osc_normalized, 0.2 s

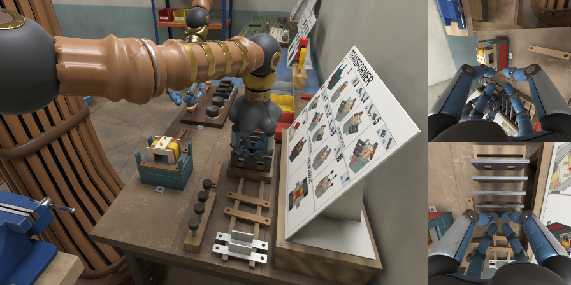R 702 9 111, -2 17 -98, 77 -63 -13, 20, tips 0 -20 179, 20 0 179, 0 20 179, -20 0 179. L 448 103 185, 6 -71 -71, -75 44 -50, 35, tips 0 27 179, 28 0 178, 0 -27 179, -27 0 179. Base. Camera 788 -573 542, -27 77 -58, 95 32 0

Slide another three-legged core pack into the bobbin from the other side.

[-0.004, 0.007, -0.100, -0.002, 0.006, -0.013, 0.79, 0.000, 0.000, 0.000, 0.000, 0.000, 0.000, 0.000, 0.000, 0.000, 0.000, 0.000, 0.000, 0.000, 0.002, 0.000, 0.000, 0.000, 0.000, 0.64, 0.000, 0.000, 0.000, 0.000, 0.000, 0.000, 0.000, 0.000, 0.000, 0.000, 0.000, 0.000, 0.000, 0.000, 0.000]
